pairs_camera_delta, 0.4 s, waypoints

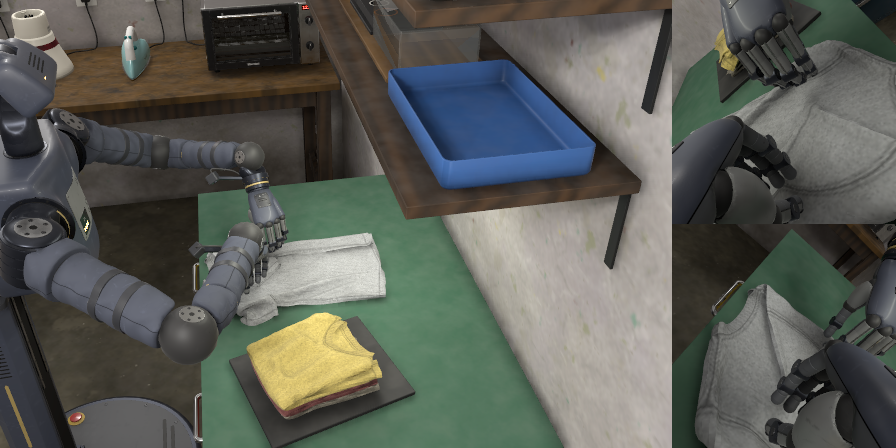R -205 138 1602, 2 83 56, -13 -55 83, 13, tips 15 33 124, 21 61 125, 4 61 125, -13 61 122, -28 63 109. L -178 54 1737, 4 85 52, -38 -47 80, 14, tips 15 -32 125, 21 -62 125, 4 -61 125, -13 -62 122, -27 -64 109. Base. Camera 1856, -2 -83 -56

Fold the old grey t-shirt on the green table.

R: position x=+1 y=+10 z=+5 rotation rx=-0.6 ry=-0.9 rz=-0.9 grip=+1 thumb thumb_x=+1 thumb_y=+0 thumb_z=+0 index index_x=+0 index_y=+0 index_z=+0 middle middle_x=+0 middle_y=-1 middle_z=+0 ring ring_x=+0 ring_y=+1 ring_z=+0 | L: position x=-26 y=+14 z=-16 rotation rx=+0.0 ry=+0.0 rz=+0.1 thumb thumb_x=+0 thumb_y=+0 thumb_z=+0 index index_x=+0 index_y=+0 index_z=+1 middle middle_x=+0 middle_y=+0 middle_z=+0 ring ring_x=+0 ring_y=+0 ring_z=+0 little little_x=+0 little_y=+1 little_z=+0 | base forward=+0 left=+0 turn_left=+0.0
